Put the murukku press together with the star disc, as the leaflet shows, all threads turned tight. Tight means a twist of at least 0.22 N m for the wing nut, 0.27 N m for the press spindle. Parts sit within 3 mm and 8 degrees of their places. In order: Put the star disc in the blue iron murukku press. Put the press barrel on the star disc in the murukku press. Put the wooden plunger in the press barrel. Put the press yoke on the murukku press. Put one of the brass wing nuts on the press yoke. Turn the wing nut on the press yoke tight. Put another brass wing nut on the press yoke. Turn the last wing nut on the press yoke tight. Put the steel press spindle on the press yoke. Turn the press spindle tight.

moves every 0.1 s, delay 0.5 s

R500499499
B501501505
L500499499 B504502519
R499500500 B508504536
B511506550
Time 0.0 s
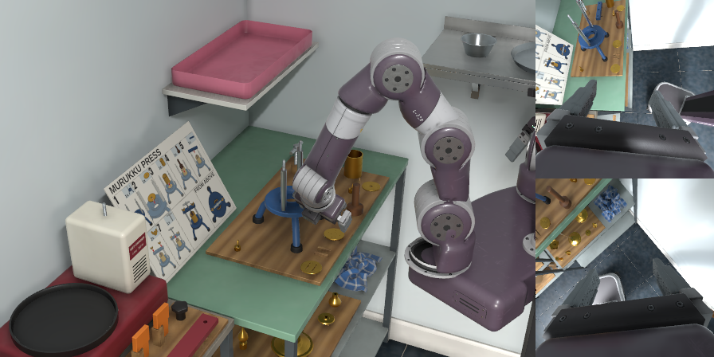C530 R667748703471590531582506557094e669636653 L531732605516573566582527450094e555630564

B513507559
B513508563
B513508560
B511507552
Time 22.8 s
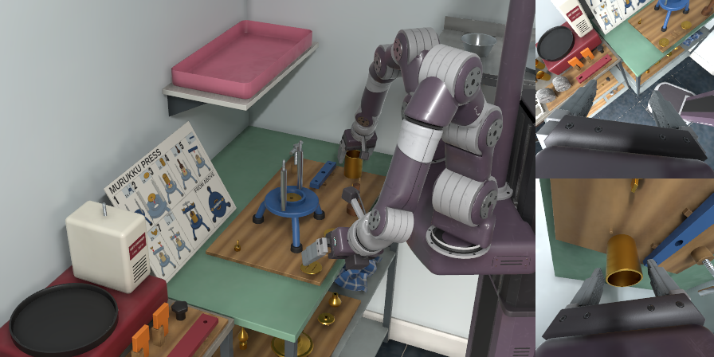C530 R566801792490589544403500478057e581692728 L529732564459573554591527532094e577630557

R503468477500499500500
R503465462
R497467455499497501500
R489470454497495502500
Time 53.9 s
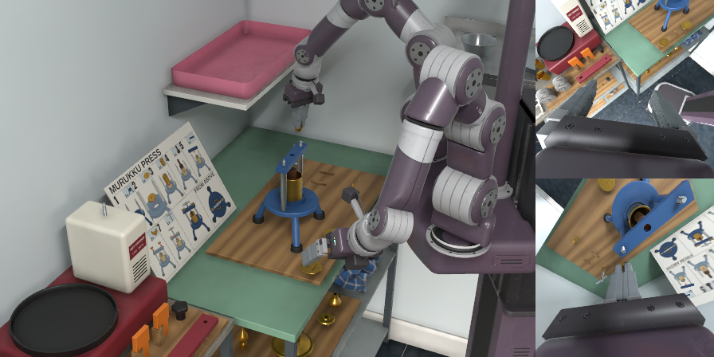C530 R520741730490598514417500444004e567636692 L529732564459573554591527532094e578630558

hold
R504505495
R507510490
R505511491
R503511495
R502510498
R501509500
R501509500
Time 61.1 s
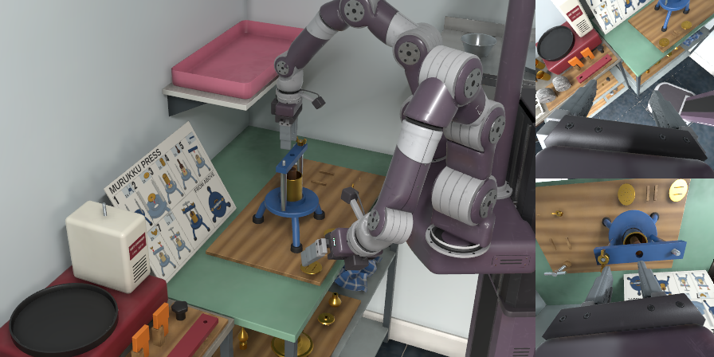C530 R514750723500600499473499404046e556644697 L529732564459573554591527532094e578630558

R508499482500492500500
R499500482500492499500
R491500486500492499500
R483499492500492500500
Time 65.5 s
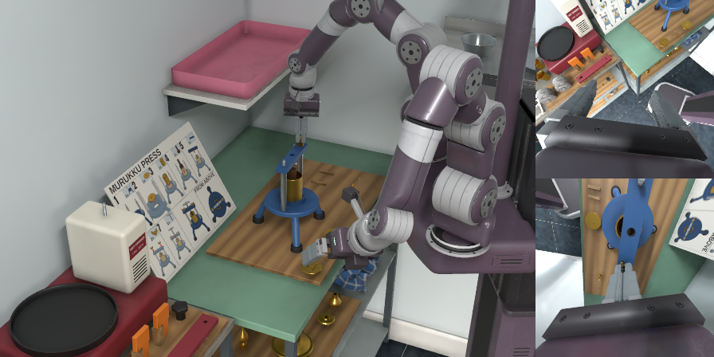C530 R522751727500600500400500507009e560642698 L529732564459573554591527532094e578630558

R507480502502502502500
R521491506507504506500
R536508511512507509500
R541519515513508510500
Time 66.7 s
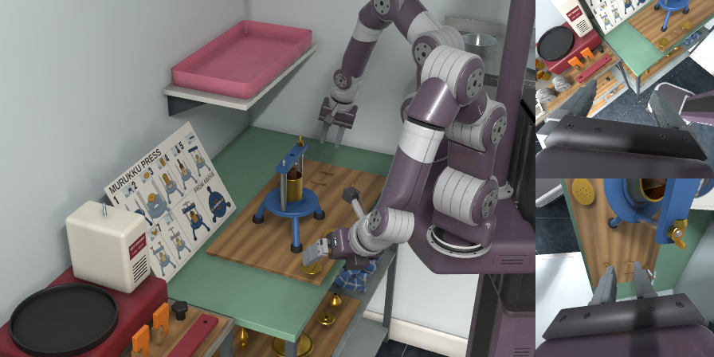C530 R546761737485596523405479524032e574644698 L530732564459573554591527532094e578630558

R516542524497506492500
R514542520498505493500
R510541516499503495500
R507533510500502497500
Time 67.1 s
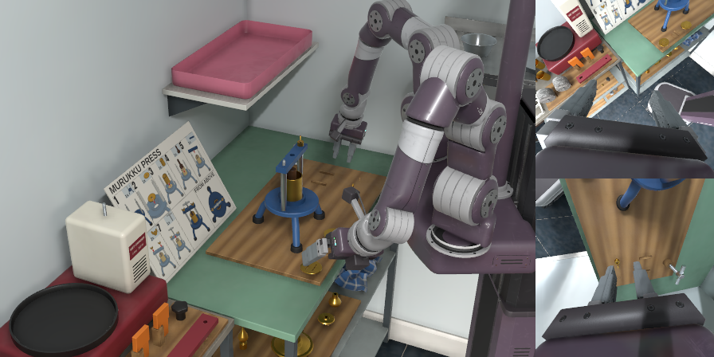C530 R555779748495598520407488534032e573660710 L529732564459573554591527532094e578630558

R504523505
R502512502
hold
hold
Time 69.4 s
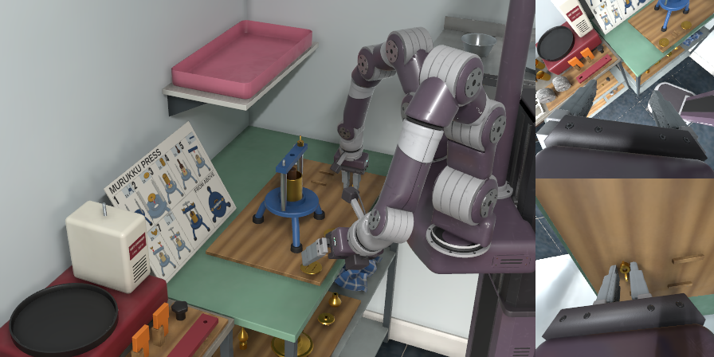C530 R563811763507598516409500542022e571691726 L529732564459573554591527532094e578630558

hold
R501492498
R502481496
R504474485500499500500
R507472469499497500500
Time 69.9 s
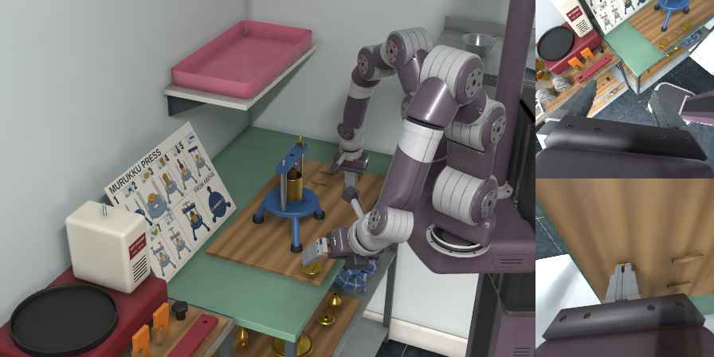C530 R563811763507598516409500542004e571691726 L529732564459573554591527532094e578630558

R502469461499493500500
R491466461498488500500
R483464463497484499500
R479463466497481499500
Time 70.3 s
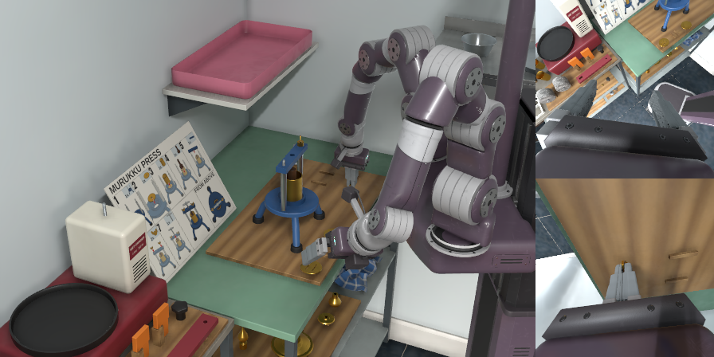C530 R564803759507598516409500541004e572685723 L529732564459573554591527532094e578630558

R477463468497480500500
R476463468497481500500
R476463467497480500500
R475464467498480501500
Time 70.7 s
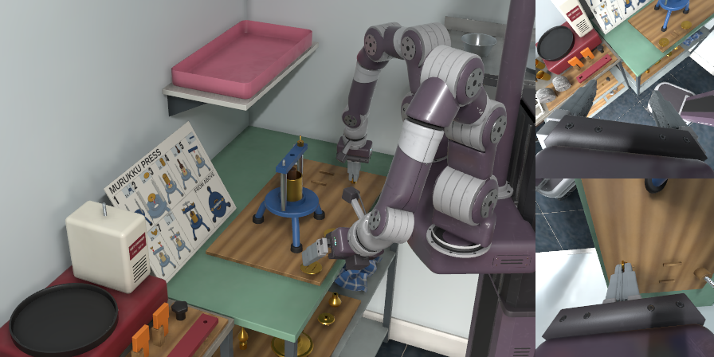C530 R561789745505599516403500526004e572669711 L530732564459573554591527532094e578630558

R473465468498479501500
R472466469498479500500
R469467470498478500500
R466468471499478501500
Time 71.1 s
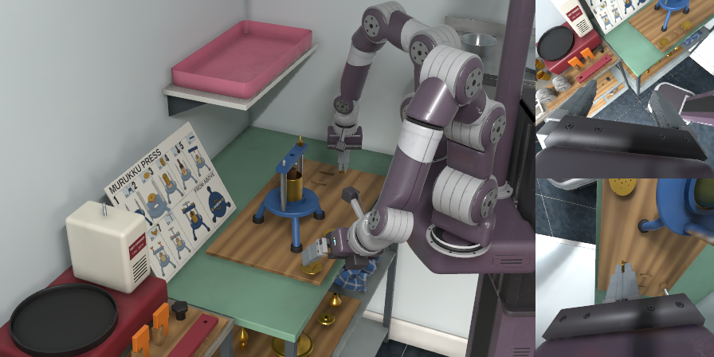C530 R550773731500599515400501496004e569653701 L529732564459573554591527532094e578630558

R464470471499477501500
R462472472500477501500
R459475475500477501500
R457479478500477501500
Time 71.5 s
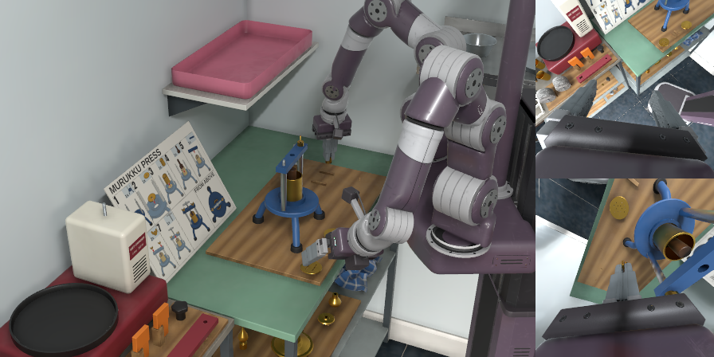C530 R538758718495599514406500465004e569641690 L529732564459573554591527532094e578630558

R461484483500480501500
R469490488500485502500
R481494493500490502500
R493497497
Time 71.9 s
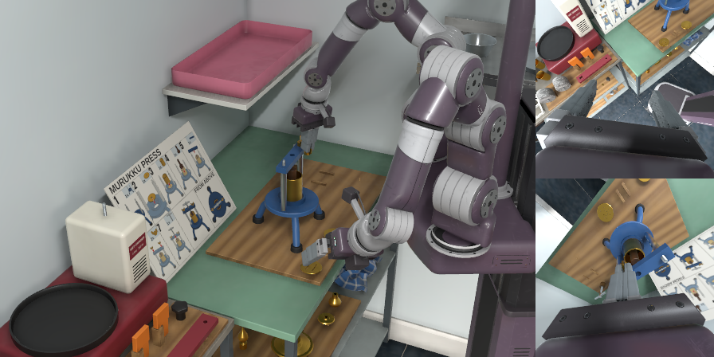C530 R521745707490599512423500436004e569636683 L529732564459573554591527532094e578630558

hold
hold
hold
R500500500
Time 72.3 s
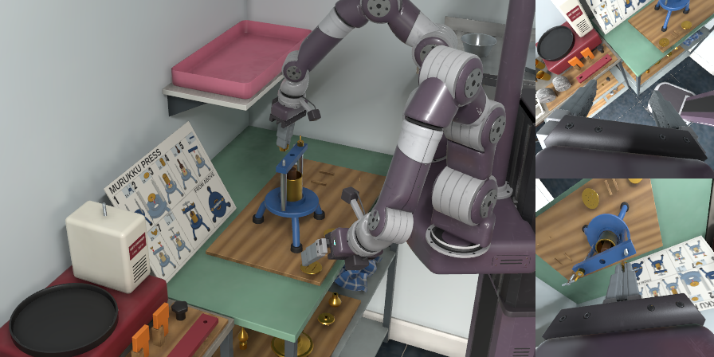C530 R508741702486599510440500420004e564636681 L529732564459573554591527532094e578630558

hold
hold
hold
hold
R506504497
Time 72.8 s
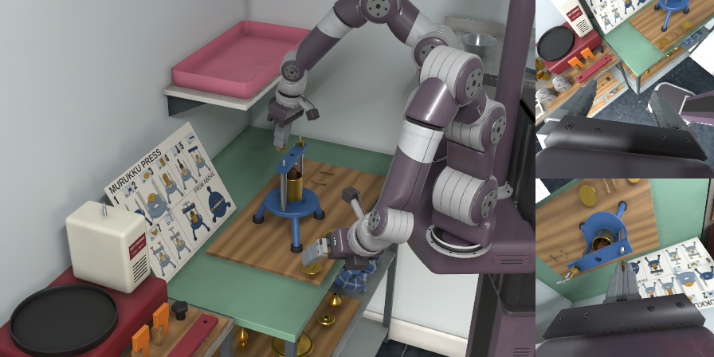C530 R507741701486598510441499419004e564636681 L529732564459573554591527532094e578630558

R510510494
R509512495
R505511498
R502510500
R501509500
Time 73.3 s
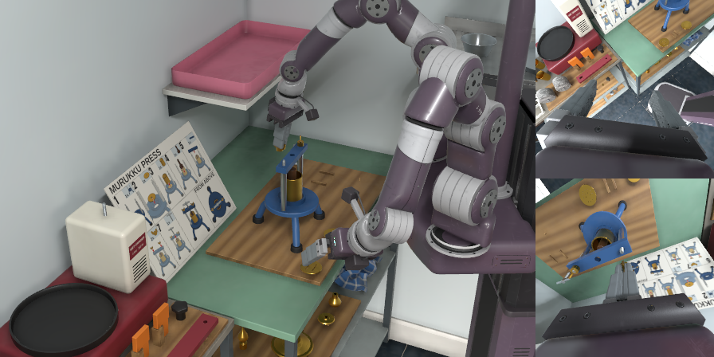C530 R507741701486598510441499419004e564636681 L529732564459573554591527532094e578630558

R501508500
R501508500500501500500
R501505500500507500500
R501501499500514500500
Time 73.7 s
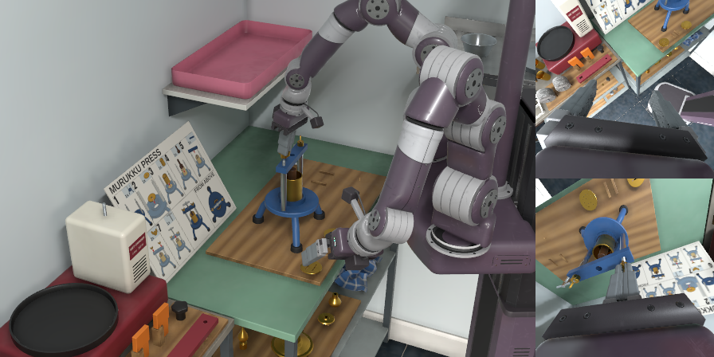C530 R510746699486599510441500419004e563638681 L529732564459573554591527532094e578630558

R501501499500517500500
R501501499500517500500
R501501499499517500500
R501501499499517500500
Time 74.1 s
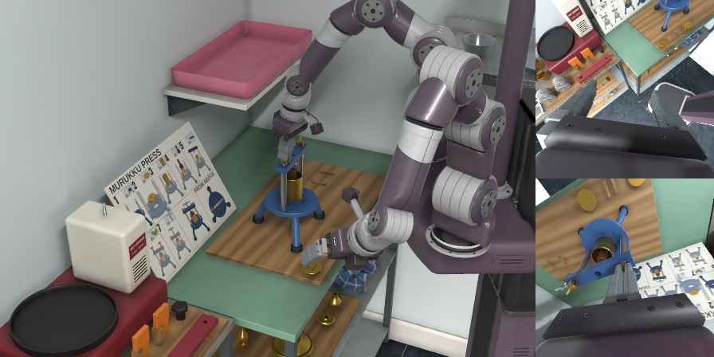C530 R510750700486598510439500421004e561639681 L529732564459573554591527532094e578630558

R501501499499517500500
R501501499499516500500
R501501499500510500500
R501501499500504500500
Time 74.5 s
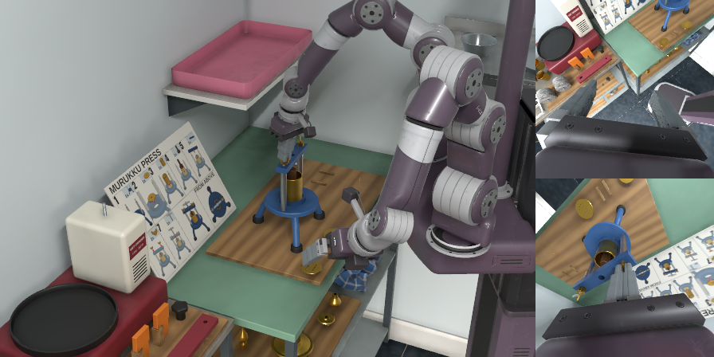C530 R510750700490598514420500440004e560640680 L529732564459573554591527532094e578630558

hold
hold
R501501499499500500540
R501501499499500500540
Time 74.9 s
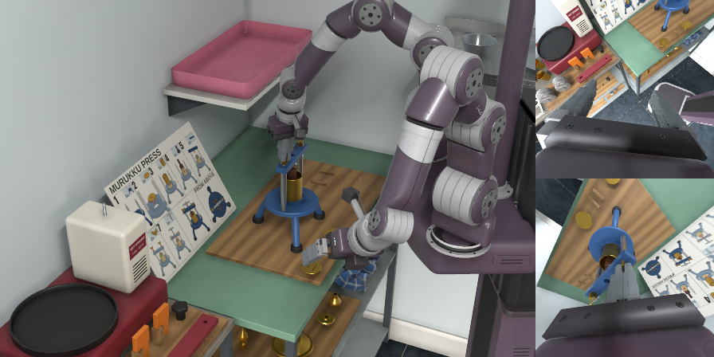C530 R510750700493598516409501459004e559641680 L529732564459573554591527532094e578630558

R501500499500500500529
hold
R500499499
R498499494497500499500
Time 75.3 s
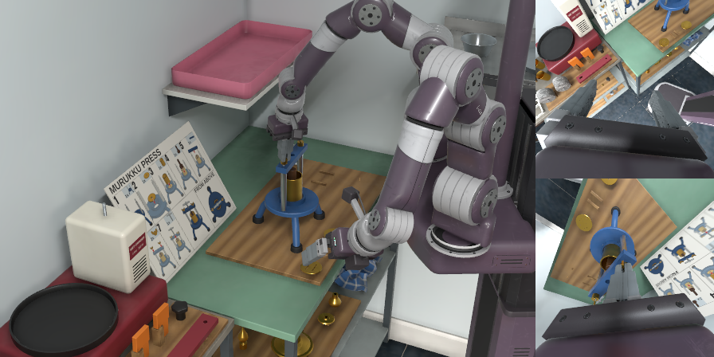C530 R510750700493598516409500459004e559641680 L529732564459573554591527532094e578630558

R496498488494500498500
R498498485493497497500
R500499484493493497500
R497500485493492496500
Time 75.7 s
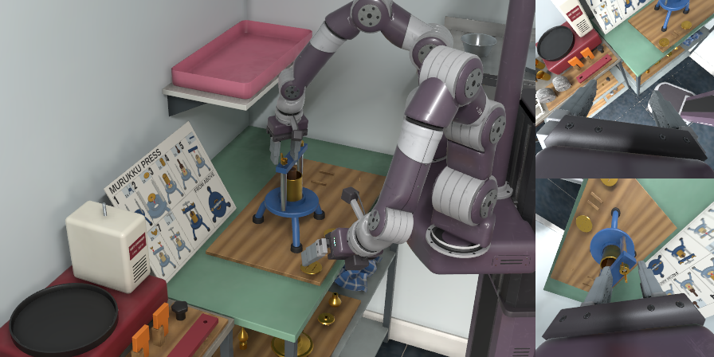C530 R510750699493598516409501459046e559641680 L529732564459573554591527532094e578630558

R491499487493492497500
R487500493495492498500
R485500500498492500500
R482500512500491501500
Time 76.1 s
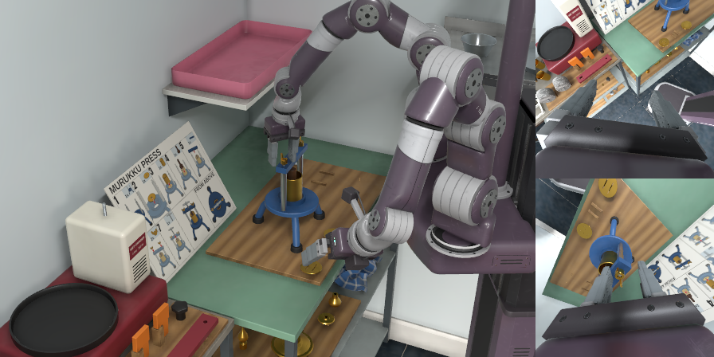C530 R509750694497600508410500457046e557641680 L529732564459573554591527532094e578630558

R483499522500492500500
R490499523500492500500
R501500518500492501500
R511500513501492501500
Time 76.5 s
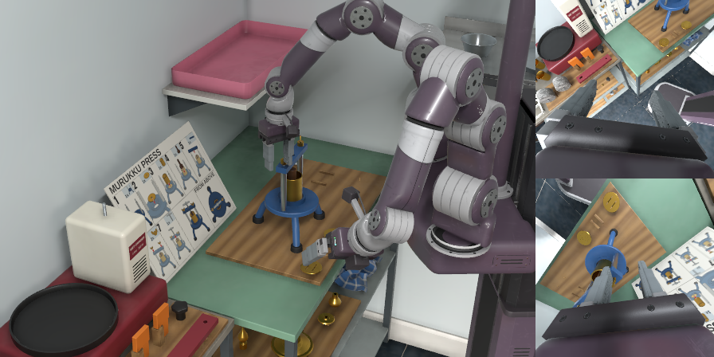C530 R505750690501600500416501446047e552643680 L530732564459573554591527532094e578630558

R518499508501492500500
R523499498500491500500
R525500488500492500500
R524500482500492499500
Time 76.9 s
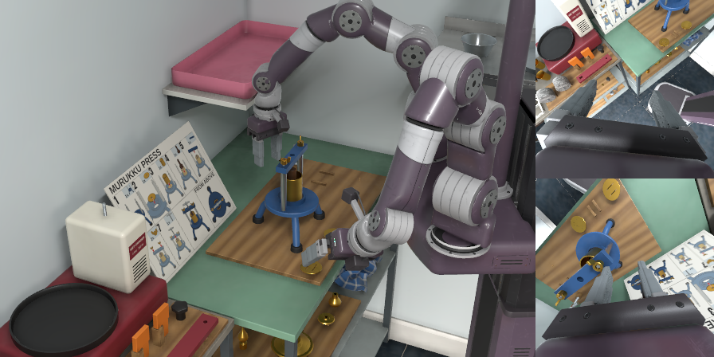C530 R499750698500600499424500435046e549646685 L529732564459573554591527532094e578630558

R519499479500492499500
R507499479500492500500
R497500481500492499500
R489500488500492499500
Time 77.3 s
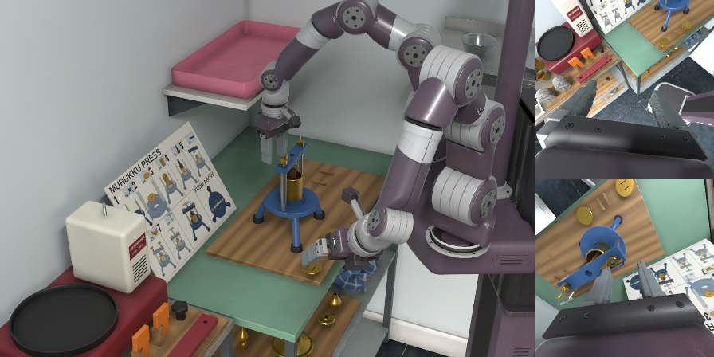C530 R506750699499600500432499426046e555642684 L529732564459573554591527532094e578630558

R485499495499492500500
R479499505499492500500
R476499513500492500500
R482500516500492501500
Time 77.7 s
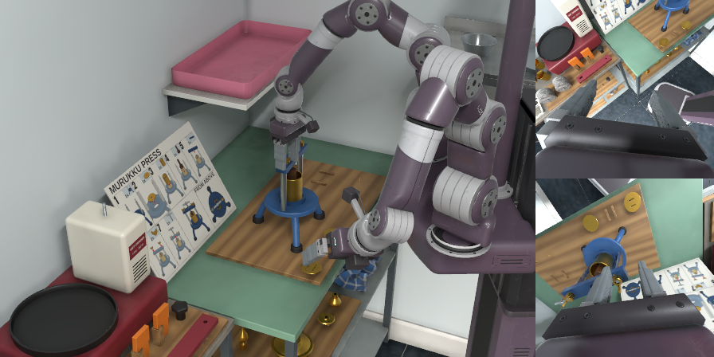C530 R512750690500600501442500419047e557641680 L530732564459573554591527532094e578630558

R495500516500492501500
R505499516500492501500
R513499514500492501500
R522499507500492500500
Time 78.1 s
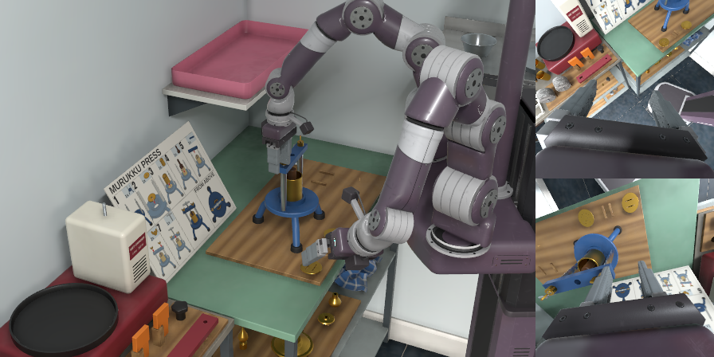C530 R504750690501600500452501412046e551644681 L530732564459573554591527532094e578630558

R530500499501492500500
R530500493501492499500
R525499487500492499500
R514499483500492499500
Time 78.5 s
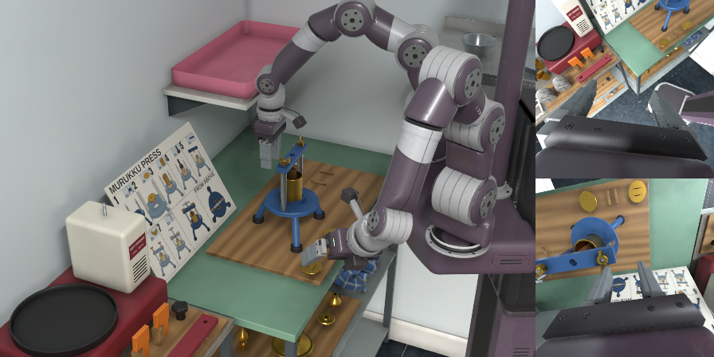C530 R502750696500600500463500407045e551644684 L529732564459573554591527532094e578630558

R503500482500492499500
R494500485500492499500
R488500489499492500500
R479499496499492500500
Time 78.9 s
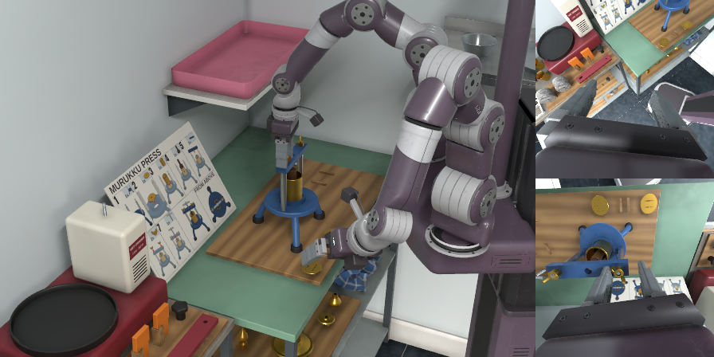C530 R513750695500600500475500403047e559640682 L529732564459573554591527532094e578630558

R473499502500491500500
R478499508500491501500
R490500513500492501500
R500500517500492501500
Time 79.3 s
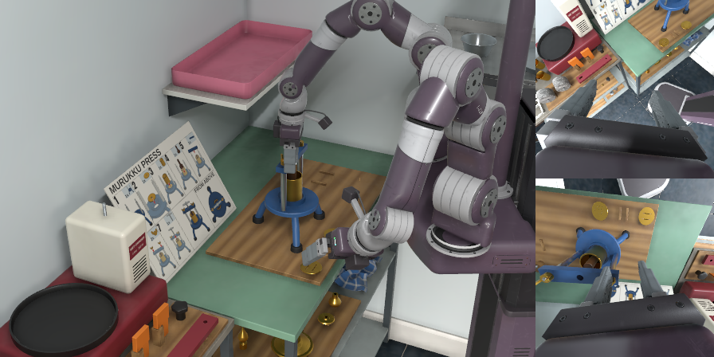C530 R513751688500600500489500401047e557641679 L529732564459573554591527532094e578630558

R507499517500492500500
R519499514500492500500
R529500510501492500500
R531500505501492500500
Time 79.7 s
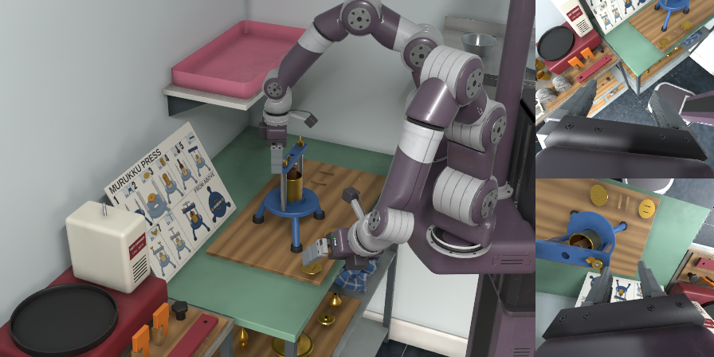C530 R504750690501600500501500400046e552643681 L529732564459573554591527532094e578630558

R526499498500492500500
R518499490500492500500
R510500484500492499500
R501500483500492499500
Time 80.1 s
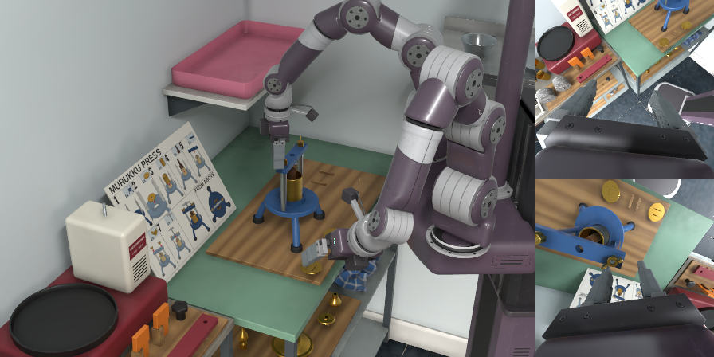C530 R508750696500600500513500401046e556642683 L529732564459573554591527532094e577630558

R492500484500492499500
R481499487500492500500
R474499492500492500500
R478499500500492500500
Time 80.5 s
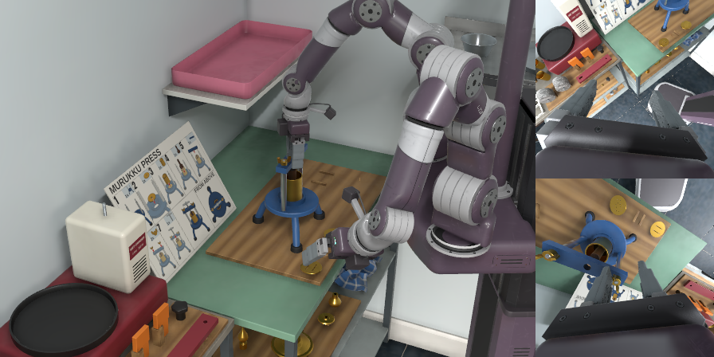C530 R518751693499600500527500404047e561639681 L529732564459573554591527532094e578630558

R486500509500492501500
R494499515500492501500
R501499518500492501500
R513499521500492501500
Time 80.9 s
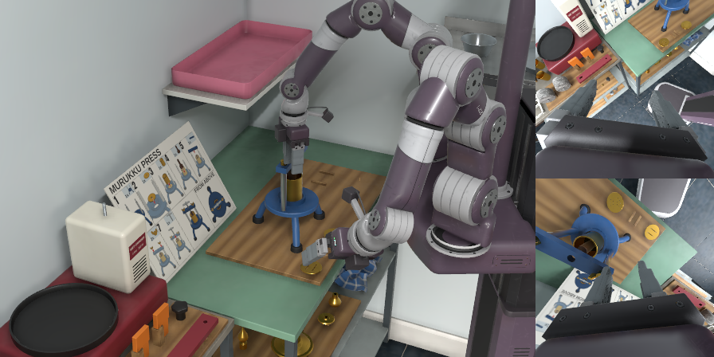C530 R513751688500600500537500407046e556641679 L530732564459573554591527532094e578630558

R521500521500492500500
R511500515
R496498508
R493498503501500500500
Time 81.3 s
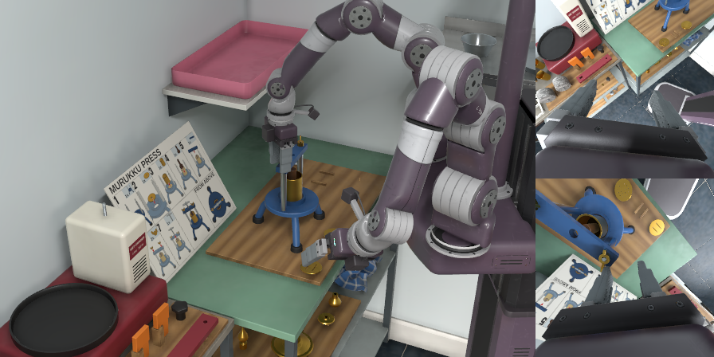C530 R508751692501600500548500412046e554642682 L529732564459573554591527532094e578630558

hold
R500500499
hold
R502499500500500500460
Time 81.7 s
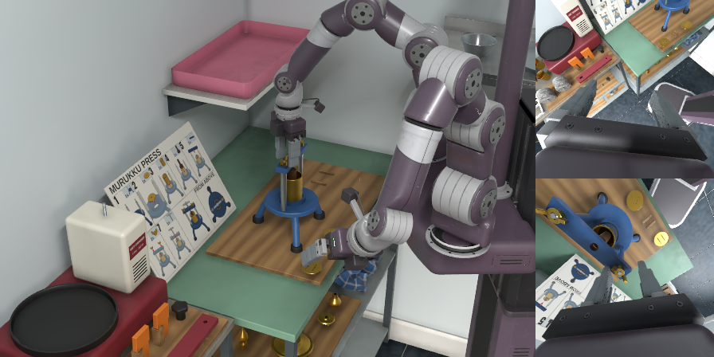C530 R512751699500600499555499417046e556642685 L529732564459573554591527532094e578630558

R501499500500500500460
R501499500500500500460
hold
R501499500500500500460
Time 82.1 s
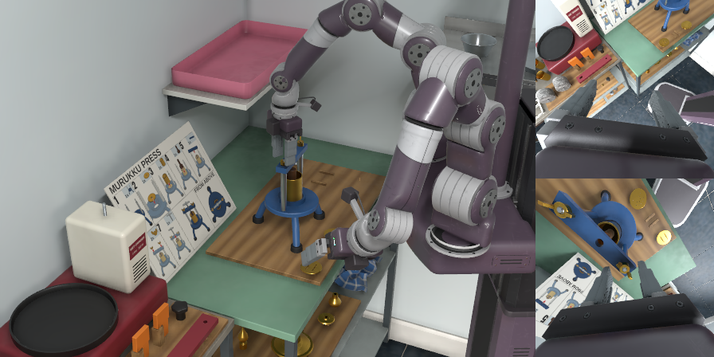C530 R510751699500600500555500417046e555642685 L529732564459573554591527532094e578630558

R501500500500500500488
R502500500500504500500
R501500500500522500500
R501500500499541500500
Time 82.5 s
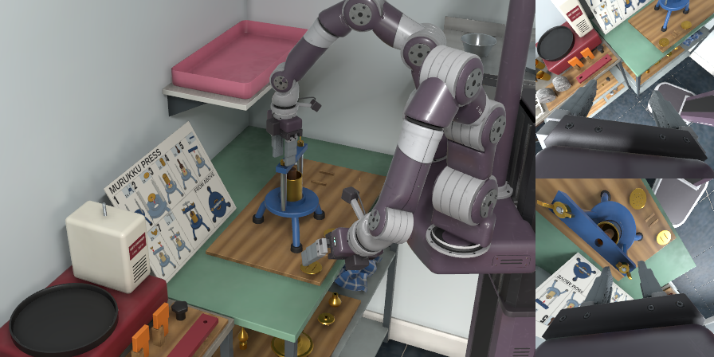C530 R510751699500600500556500417026e555642685 L529732564459573554591527532094e578630558

R502500499499548501500
R502500499500548501500
R502500499500546500500
R502499499499545501500
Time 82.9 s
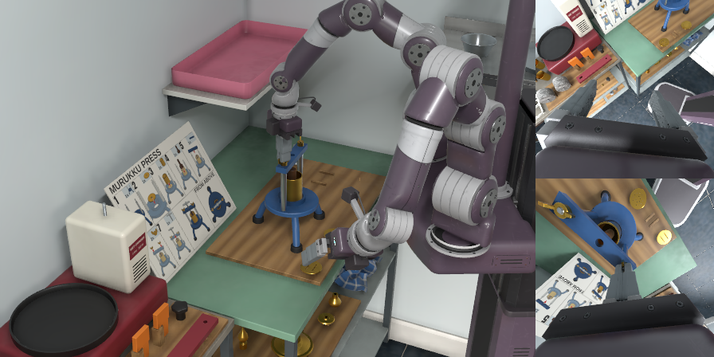C530 R510751699500600500550500413004e555642685 L529732564459573554591527532094e578630558

R502499499499542501500
R502499499499540501500
R501499499500538500500
R501499498500536500500
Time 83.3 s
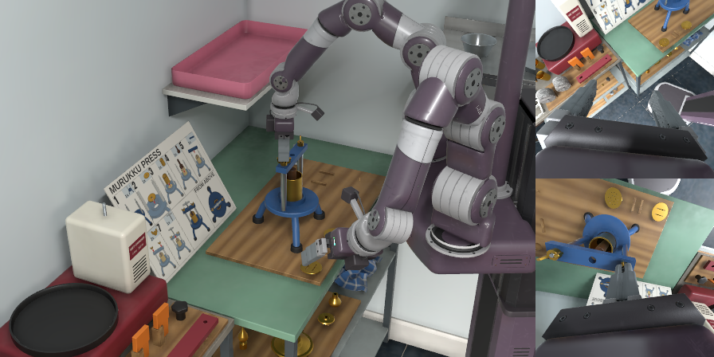C530 R510751700501600501473501404004e555642685 L529732564459573554591527532094e578630558

R501499498500534501500
R501499498499531501500
R501499498500520500500
R501499498500508500500
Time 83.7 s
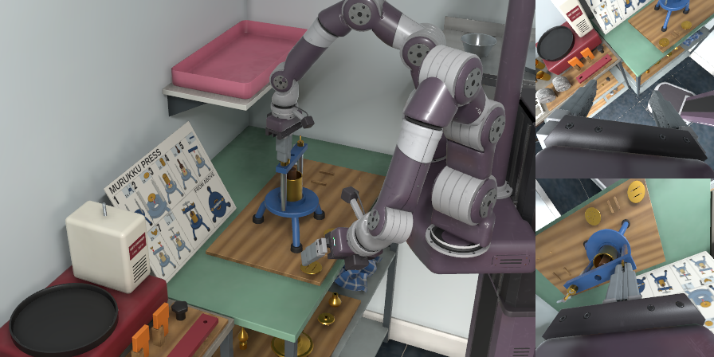C530 R510751700500600500427500432004e555642685 L529732564459573554591527532094e578630558

hold
hold
R501499498499502500528
hold
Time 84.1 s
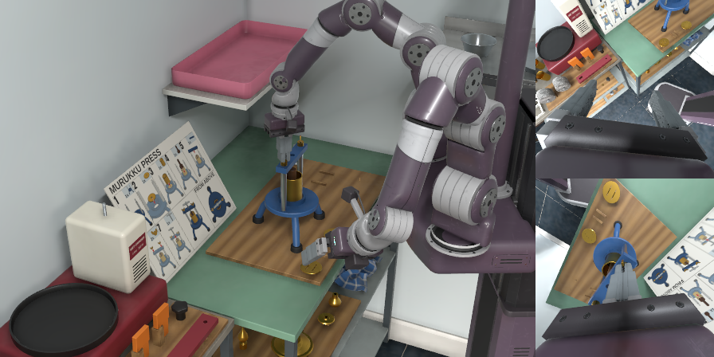C530 R510751700500600500404500471004e555642685 L529732564459573554591527532094e578630558

hold
hold
R501493502
R501482503501500501500
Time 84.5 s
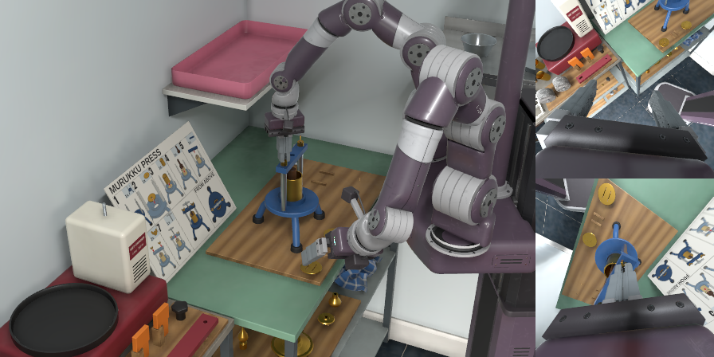C530 R510751700500600500404500473012e555642685 L529732564459573554591527532094e578630558

R503478514502500501500
R506483533504501501500
R507490547506501501500
R507494553507501501500
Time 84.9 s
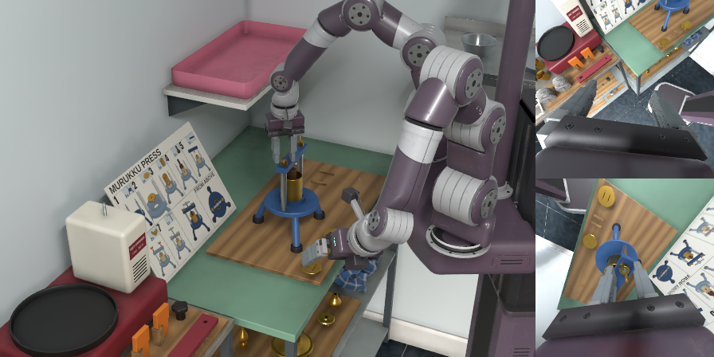C530 R510750699500600500403500475033e555641685 L529732564459573554591527532094e578630558

R507499554507501501500
R508504554508501501500
R508510553508500501500
R507514552508500501500
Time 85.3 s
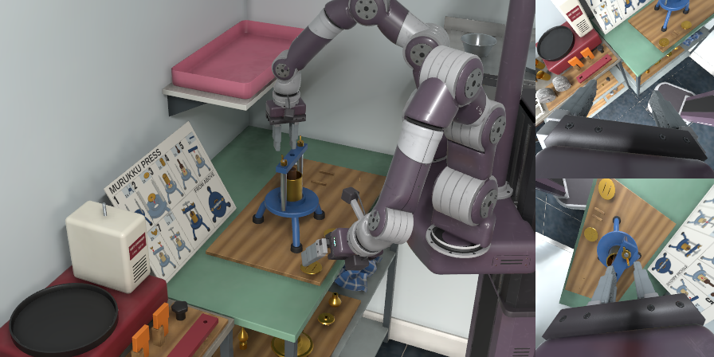C530 R511743709498600504403499475033e560639688 L529732564459573554591527532094e578630558

R507519550507501501500
R507523548507501502500
R507526546507501502500
R507528544507501501500
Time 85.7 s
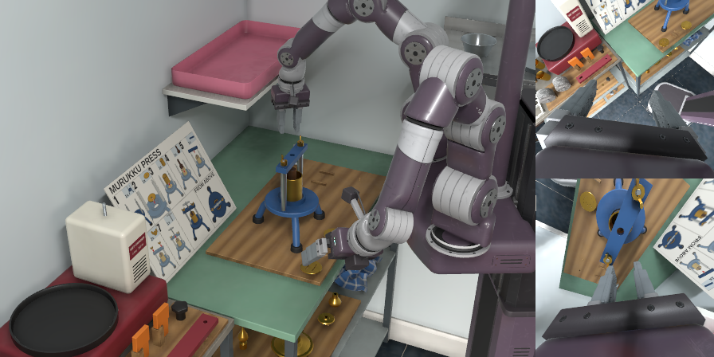C530 R514743732497599514403500476033e560642696 L529732564459573554591527532094e578630558

R506530542507500501500
R506532541507500502500
R506534540506501502500
R505535538506501502500
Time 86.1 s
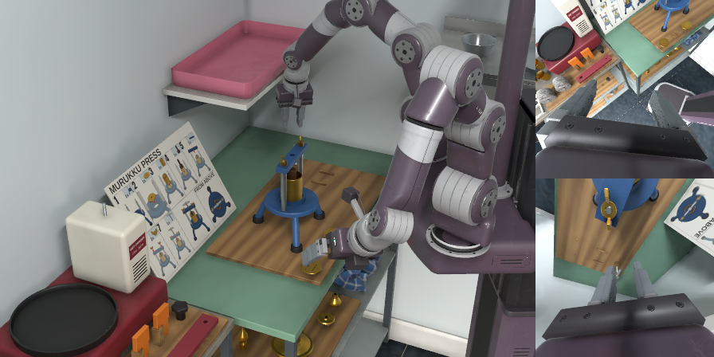C530 R517752754495597522403500478033e557650708 L529732564459573554591527532094e578630558

R505535536506500502500
R505534535506500501500
R505529530505500501500
R504522522504500501500
